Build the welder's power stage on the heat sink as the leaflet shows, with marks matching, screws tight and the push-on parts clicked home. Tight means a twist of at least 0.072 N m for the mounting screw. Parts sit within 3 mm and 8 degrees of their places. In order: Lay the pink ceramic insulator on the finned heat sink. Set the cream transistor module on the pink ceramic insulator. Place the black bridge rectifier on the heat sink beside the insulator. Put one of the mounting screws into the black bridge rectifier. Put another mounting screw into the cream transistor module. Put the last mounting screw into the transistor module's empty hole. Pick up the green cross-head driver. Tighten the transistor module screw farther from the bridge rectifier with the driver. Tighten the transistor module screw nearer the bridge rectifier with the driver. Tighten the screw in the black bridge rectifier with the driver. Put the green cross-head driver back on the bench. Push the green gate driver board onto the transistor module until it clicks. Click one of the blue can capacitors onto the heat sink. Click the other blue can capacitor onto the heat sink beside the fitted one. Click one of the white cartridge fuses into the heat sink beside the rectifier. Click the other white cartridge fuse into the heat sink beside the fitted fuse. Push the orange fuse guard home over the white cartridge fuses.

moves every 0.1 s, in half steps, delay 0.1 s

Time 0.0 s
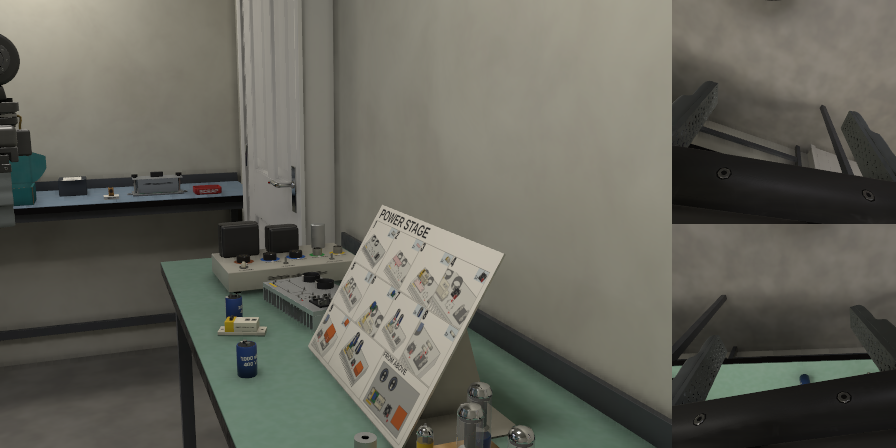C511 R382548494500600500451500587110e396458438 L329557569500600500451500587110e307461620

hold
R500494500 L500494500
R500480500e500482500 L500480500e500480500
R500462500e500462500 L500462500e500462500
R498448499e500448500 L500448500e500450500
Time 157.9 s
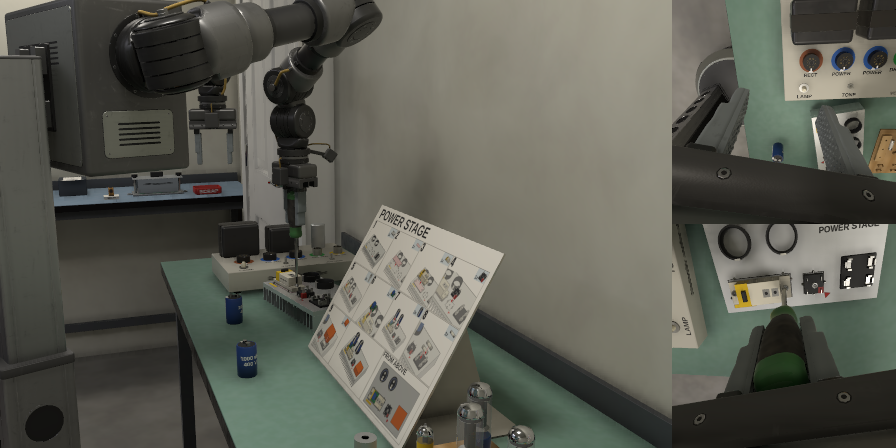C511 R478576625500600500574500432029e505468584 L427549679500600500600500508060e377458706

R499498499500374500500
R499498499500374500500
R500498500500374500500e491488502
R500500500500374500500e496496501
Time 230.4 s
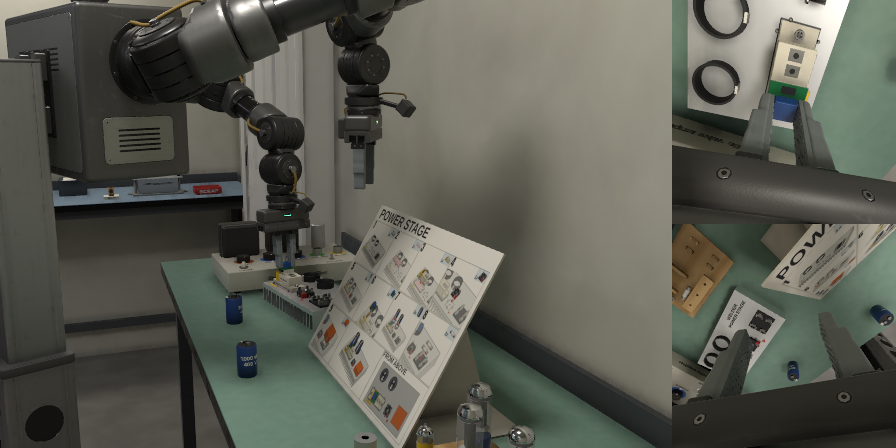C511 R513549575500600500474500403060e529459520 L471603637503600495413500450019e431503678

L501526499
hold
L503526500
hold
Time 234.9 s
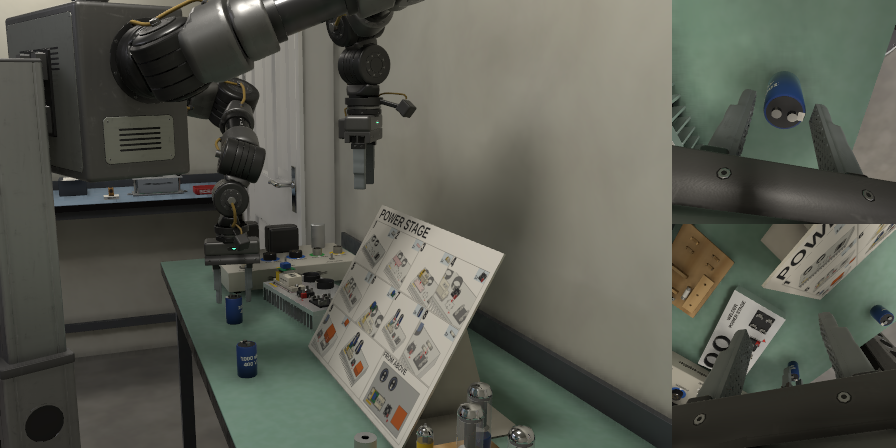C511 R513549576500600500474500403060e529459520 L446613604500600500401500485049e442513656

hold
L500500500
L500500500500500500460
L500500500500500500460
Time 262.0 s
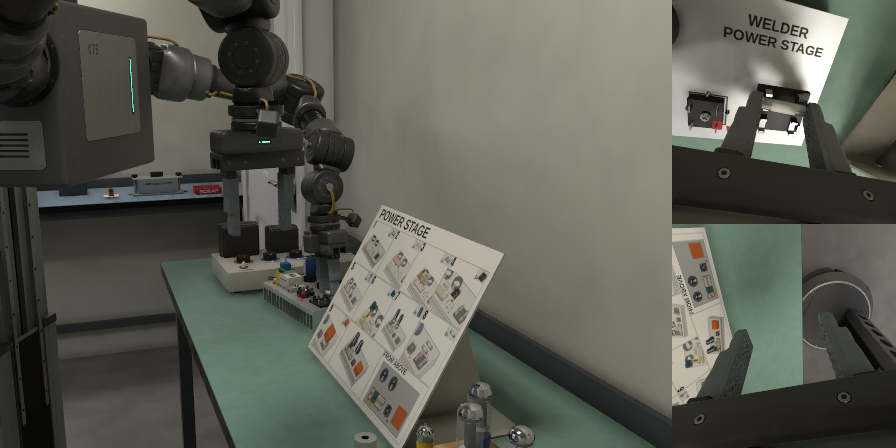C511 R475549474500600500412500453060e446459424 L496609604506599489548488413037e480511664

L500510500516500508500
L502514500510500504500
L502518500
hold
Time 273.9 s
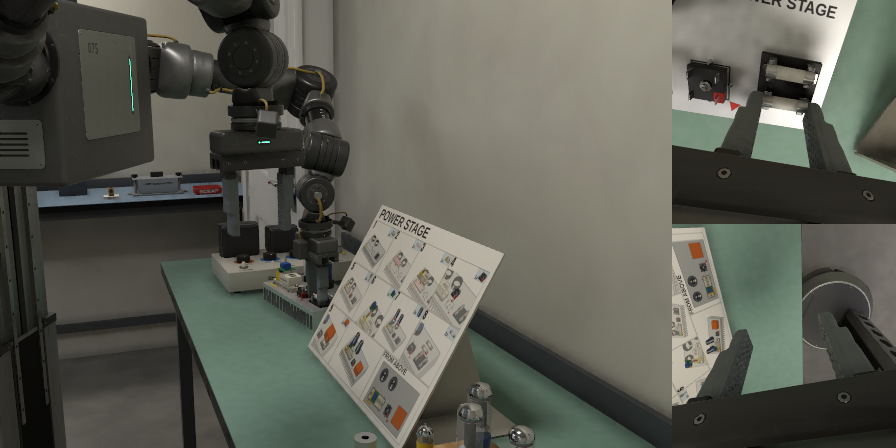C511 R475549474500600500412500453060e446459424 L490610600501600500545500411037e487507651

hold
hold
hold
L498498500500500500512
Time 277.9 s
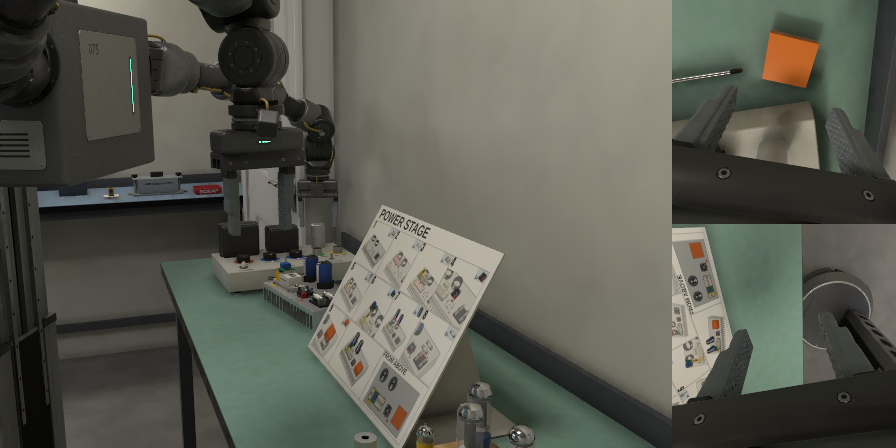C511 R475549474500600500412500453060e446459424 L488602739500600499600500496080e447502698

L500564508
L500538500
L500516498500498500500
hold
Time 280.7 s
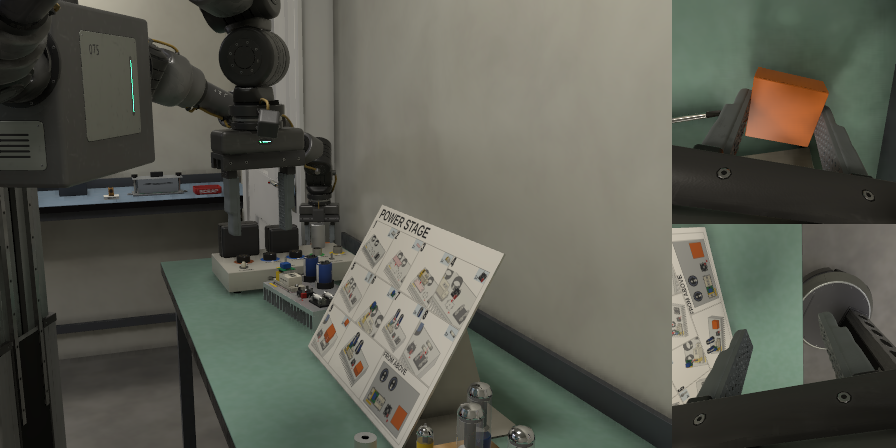C511 R475549474500600500412500453060e446459424 L489614742500600501600500494055e454519690

L507384468498516500500
L511386452498518502500
L520402430500520502500
L528420413500520502500
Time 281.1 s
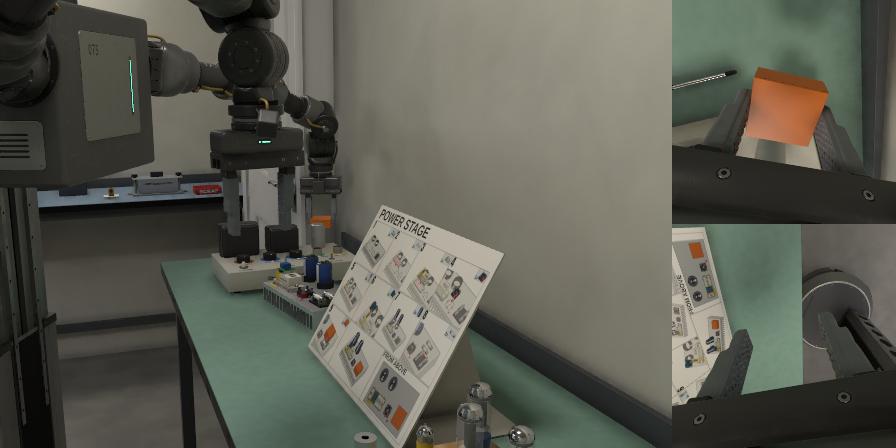C511 R475549474500600500412500453060e446459424 L491593734500600500599500483055e446498699

L534448397500522500500
L536470389498522500500
L537490383498524500500
L535500381498524500500
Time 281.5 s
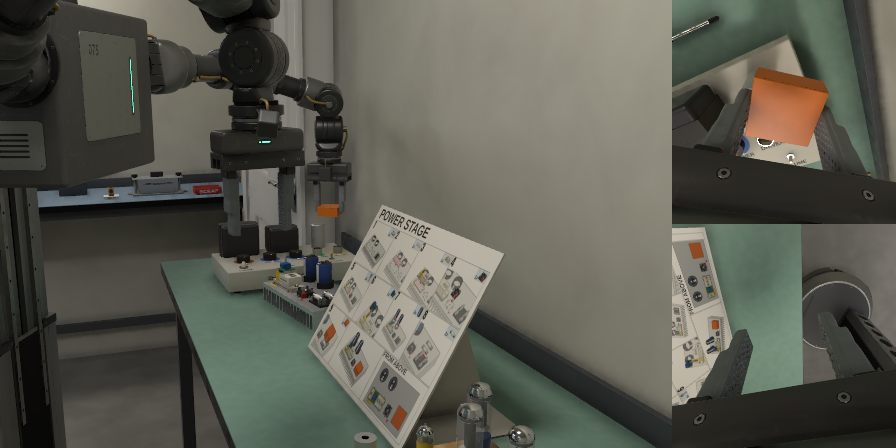C511 R475549474500600500412500453060e446459424 L498586714500600500595500469055e443493701

L529504379500526500500
L523504378500526500500
L515504376500526500500
L509504376498526500500e532494481
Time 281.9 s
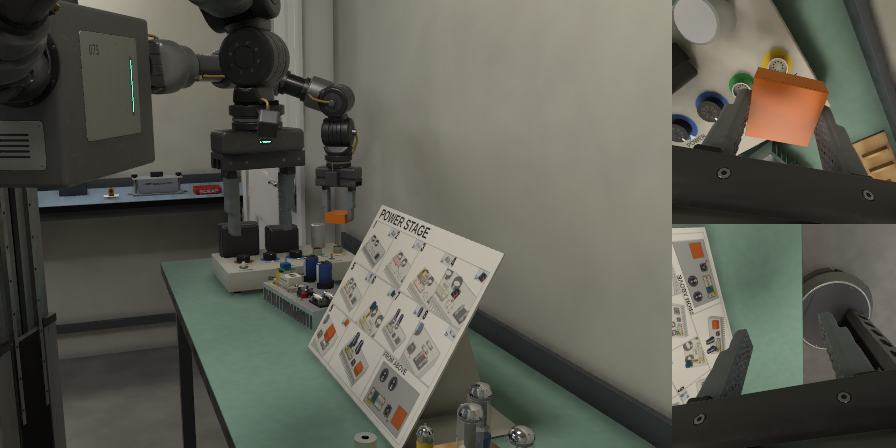C511 R475549474500600500412500453060e446459424 L503587690500600501588500453055e448493698

Re502496500 L503504376498526500500e539494477
L499504376498526500500e541494475
L493506376500526502500
L491504378500524500500
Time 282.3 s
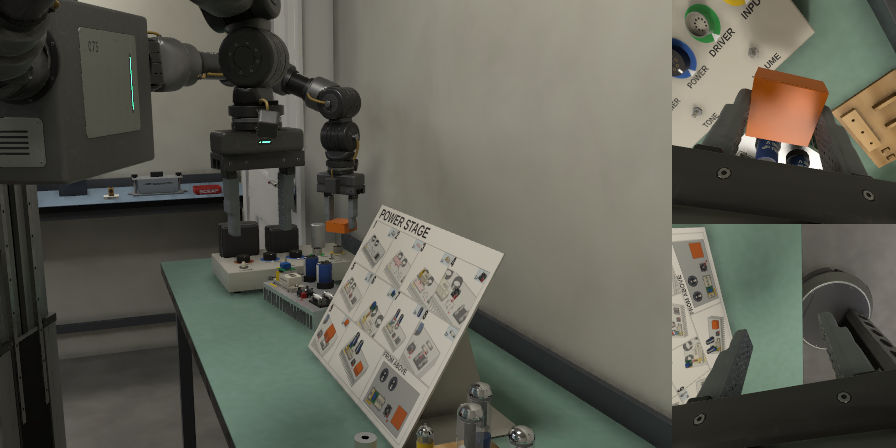C511 R475549474500600500412500453060e447458424 L503588666500600500579500438055e455492693

L487504378500524500500
L483502378498524500500
L479502377498524502500e557498449
L479504377498524500500
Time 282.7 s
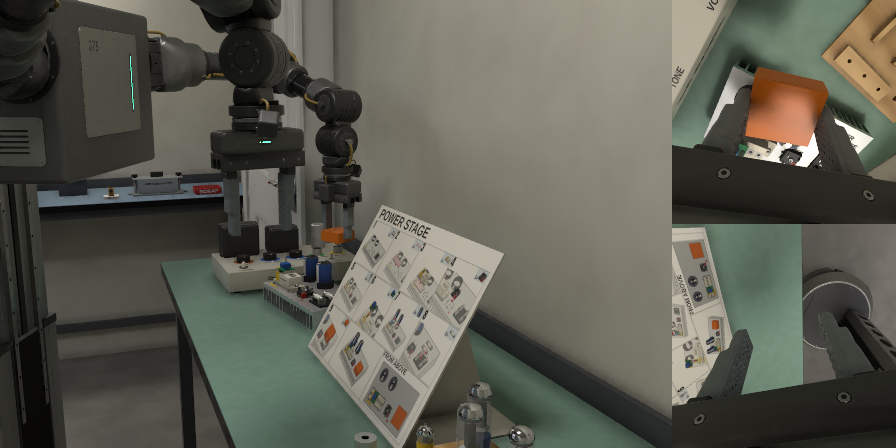C511 R475549474500600500412500453060e447458424 L500589643500600500568500426055e465493685

L481506378500522500500
L481510378500520500500
L483518380500518502500
L481528386500518502500e560518409
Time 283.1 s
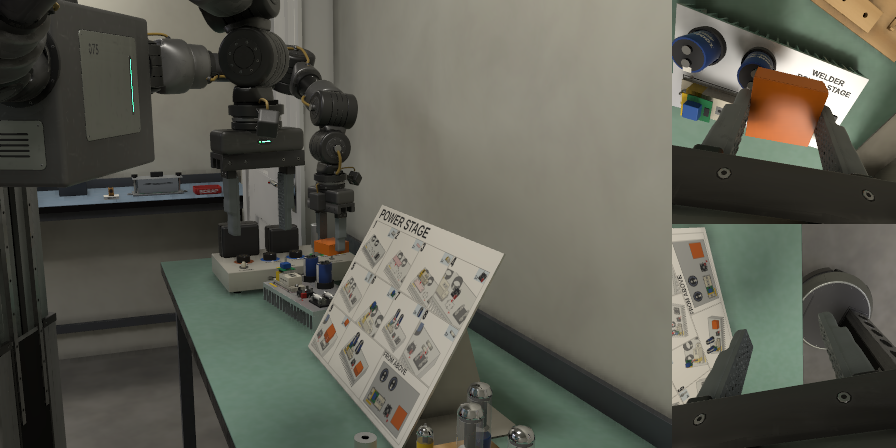C511 R475549474500600500412500453060e446459424 L496591620500600501557500418055e478495670

L484542396498516500500
L486556414498514500500
L491562446
L495556476500506500500
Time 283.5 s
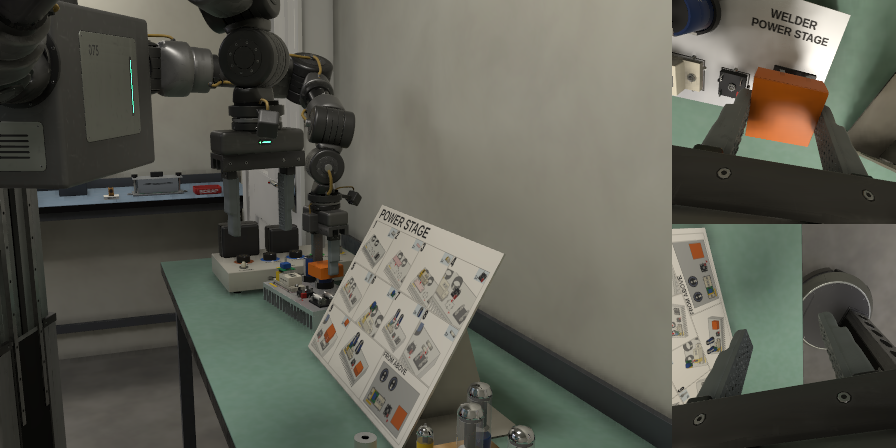C511 R475549474500600500412500453060e446459424 L494600602499600500549500413055e486502655

L498534496500502498500
hold
L500502500
hold
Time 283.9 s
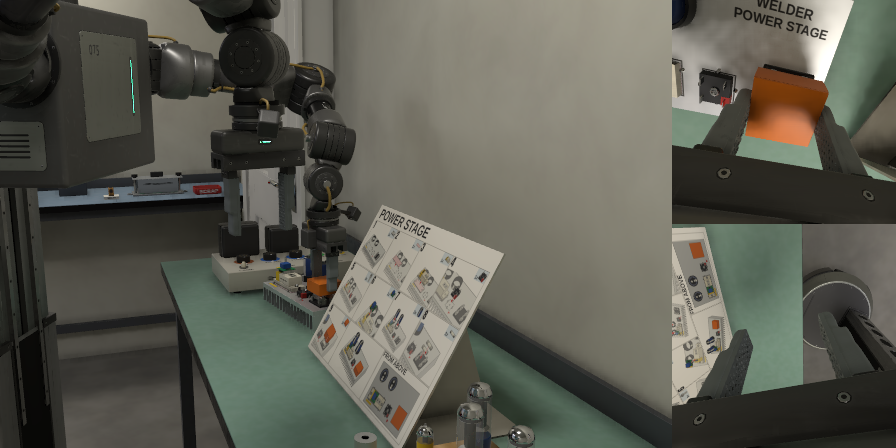C511 R475549474500600500412500453060e446459424 L494605602500600500548500412055e486505654

hold
hold
L498506500506500498500
L498512498512500496500
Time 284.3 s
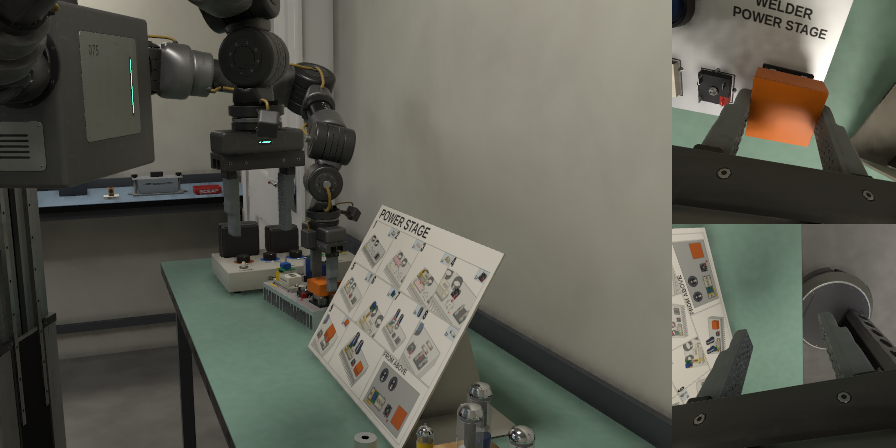C511 R475549474500600500412500453060e446459424 L494605602501600501548501413055e486505653

L498518498518500496500
L500520498518500496500
L500516498512500496500
L498512498
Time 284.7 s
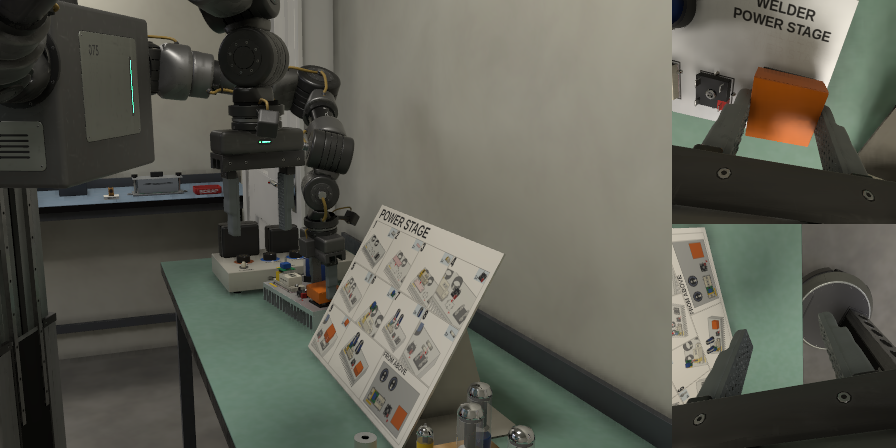C511 R475549474500600500412500453060e446459424 L493608601503599511548508413055e489507646

L498508500
L500506502
L502502504
L502500508
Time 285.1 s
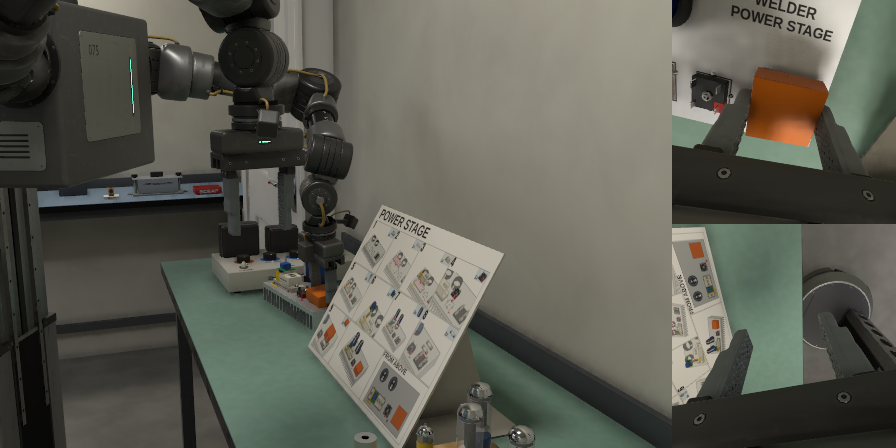C511 R475549474500600500412500453060e446459424 L493610601504599512548508413055e489509644

L502500506498500502500
L502500506494500502500
L502502506490500502500
L502502506486500502500
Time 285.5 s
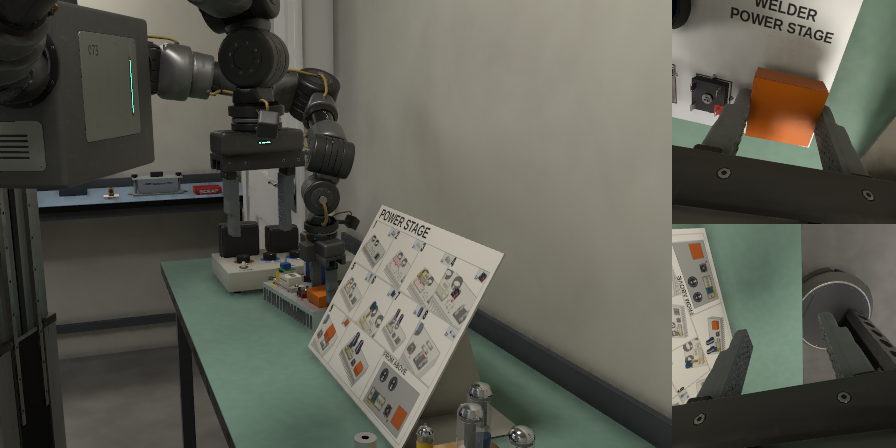C511 R475549473500600500412500453060e446459424 L493610602502600509548507413055e488509646

L502502504488500504500
L500502502490500504500
L500502500494500502500
L500502498
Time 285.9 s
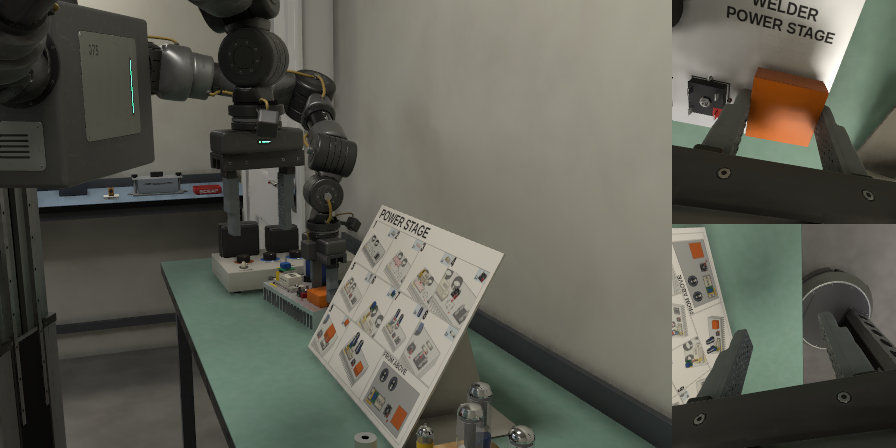C511 R475549474500600500412500453060e446459424 L493611602500600500548500412055e486510653

hold
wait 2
L498506500
L498512500
L498518500
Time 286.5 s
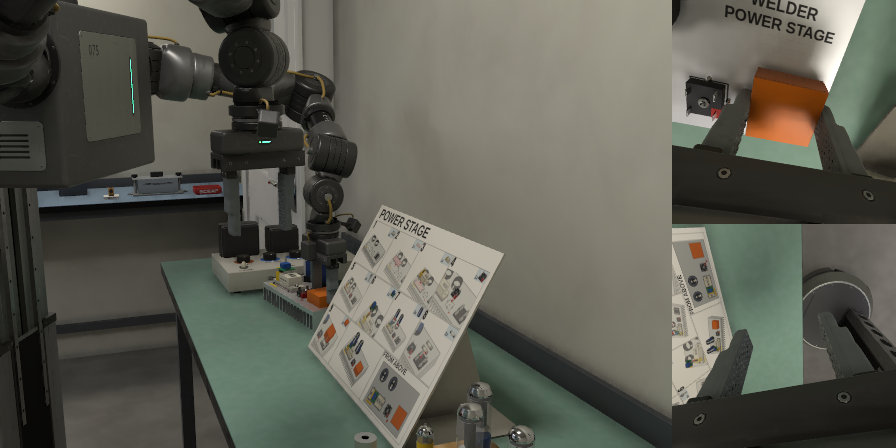C511 R475549474500600500412500453060e446459424 L494611602500600500548500412055e485510653

L498522500
L500522500
hold
hold
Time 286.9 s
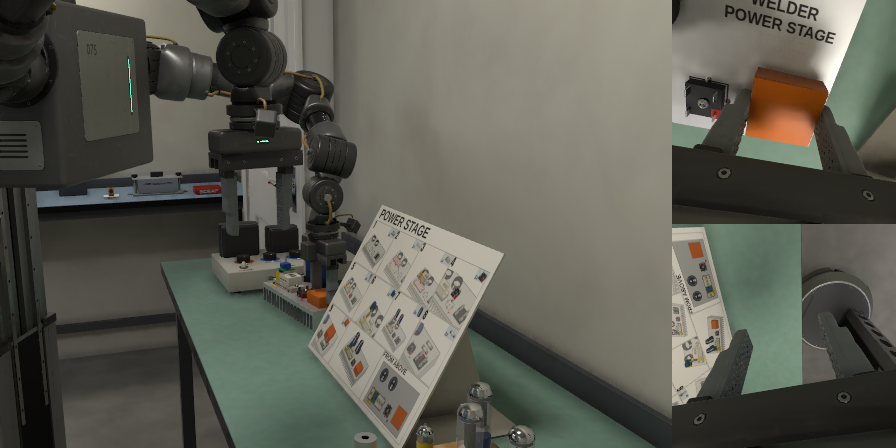C511 R475549474500600500412500453060e446459424 L493611602500600500548500412055e485510653

L500510500
L500498500
L500496500
hold
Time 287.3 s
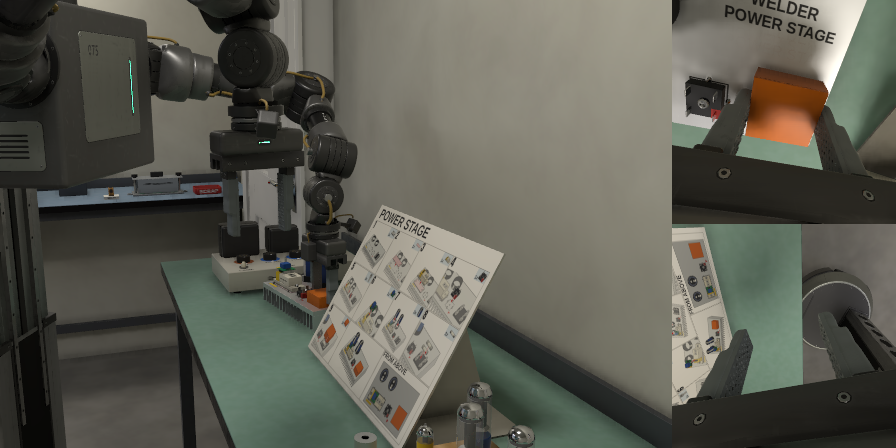C511 R475549474500600500412500453060e446459424 L493611602500600500548500412055e485510653

hold
hold
hold
hold
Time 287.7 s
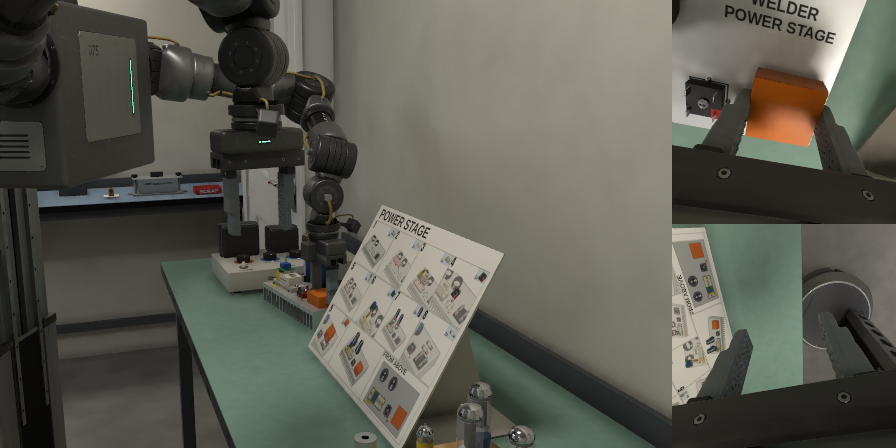C511 R475549474500600500412500453060e446459424 L493611602500600500548500412055e485510653

L500498500500500500512
hold
hold
hold
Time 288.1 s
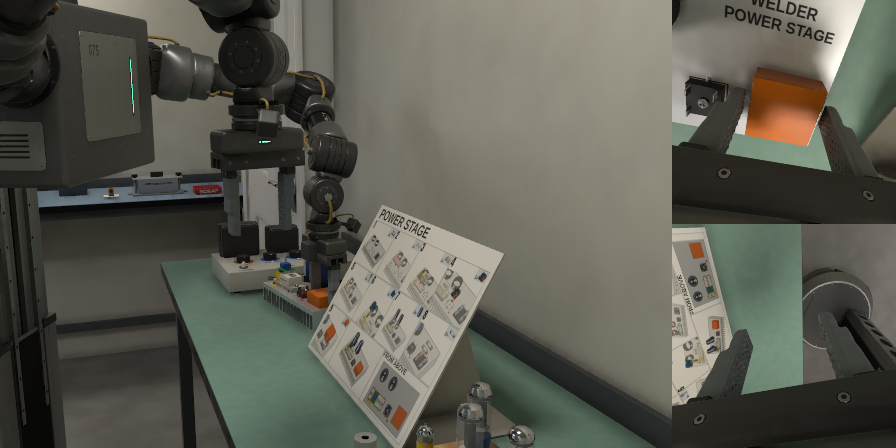C511 R475549474500600500412500453060e446459424 L494611602500600500548500413067e485510653

hold
L500480500500500500514e504478498
L500454500
L500422498
L496404500
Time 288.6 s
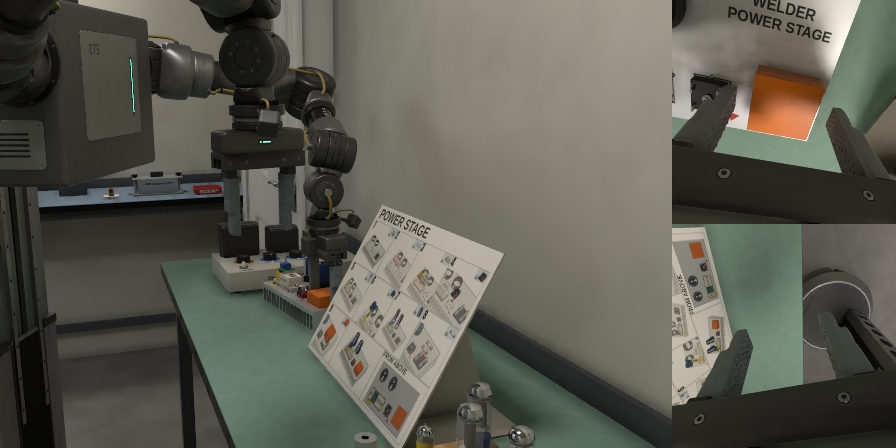C511 R475549474500600500412500453060e446459424 L494606602500600500548500412081e486504654

L498390500
L500392502
L500408500e498422504
L500432500e498430498
